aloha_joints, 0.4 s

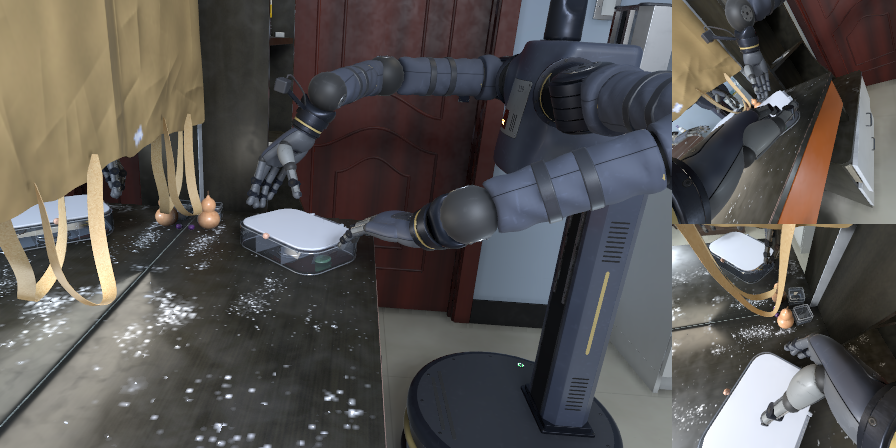R joints 89 -8 -93 63 -115 71 -58, 599 192 329, -2 54 -84, 80 -50 -34, 96, tips 15 -12 123, 21 106 124, 4 106 125, -13 107 122, -28 104 102. L joints 69 101 -96 112 155 -37 -89, 389 368 280, 18 -32 -93, -59 72 -36, 20, tips 68 -88 86, 31 -123 114, 6 -123 124, -19 -115 119, -43 -99 102. Torso joints 568. Camera 454 1135 621, 2 -94 -34, -100 -5 6
[1.203, 1.763, -1.674, 1.950, 2.702, -0.644, -1.546, 0.21, 0.068, -0.088, 0.086, 0.031, -0.123, 0.114, 0.006, -0.123, 0.124, -0.019, -0.115, 0.119, -0.043, -0.099, 0.102, 1.550, -0.142, -1.626, 1.107, -2.001, 1.247, -1.020, 1.00, 0.015, -0.012, 0.123, 0.021, 0.106, 0.124, 0.004, 0.106, 0.125, -0.013, 0.107, 0.122, -0.028, 0.104, 0.102, 0.568]

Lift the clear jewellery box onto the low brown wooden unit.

[1.202, 1.711, -1.694, 1.890, 2.705, -0.684, -1.624, 0.18, 0.069, -0.088, 0.086, 0.030, -0.115, 0.118, 0.006, -0.123, 0.124, -0.019, -0.115, 0.119, -0.043, -0.098, 0.103, 1.527, -0.144, -1.641, 1.099, -2.015, 1.224, -1.022, 1.00, 0.015, -0.012, 0.123, 0.021, 0.106, 0.124, 0.004, 0.106, 0.125, -0.013, 0.107, 0.122, -0.028, 0.104, 0.102, 0.568]
